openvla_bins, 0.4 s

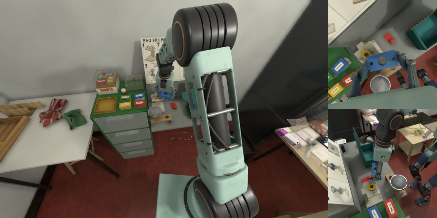R 12 -97 792, 3 48 88, 97 18 -14, 87. Camera 731, 0 -65 -76

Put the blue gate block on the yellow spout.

91 108 145 137 88 78 147
